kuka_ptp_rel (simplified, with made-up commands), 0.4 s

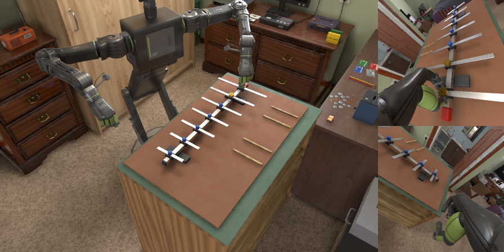R joints 90 107 -86 124 90 -56 3, 350 -419 1014, 0 0 -100, 97 26 0, 15, tips 18 26 107, 17 68 107, 6 43 74, -10 40 66, -21 39 60. L joints 89 87 -99 122 86 -45 -5, 397 309 946, 1 2 -100, -77 63 1, 19, tips 16 -30 124, 24 -64 126, 6 -65 125, -9 -41 57, -21 -40 51. Torso joints 434. Base. Camera 1346 -650 1926, -60 39 -70, 56 83 -3

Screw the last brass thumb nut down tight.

R: PTP_REL {A1 2.13, A2 0.00, A3 -2.39, A4 0.04, A5 -0.71, A6 -0.05, A7 0.01}
R: GRIP(15.2)
L: PTP_REL {A1 -0.98, A2 -7.78, A3 1.56, A4 -15.11, A5 29.05, A6 -14.36, A7 -52.70}
L: GRIP(4.7)
L: SET_thumb({thumb_x -1.1, thumb_y -0.4, thumb_z 0.0})
L: SET_ring({ring_x -0.1, ring_y -1.1, ring_z -1.0})
L: SET_little({little_x -0.3, little_y -1.1, little_z 0.0})
SET_torso({t1 3.5})
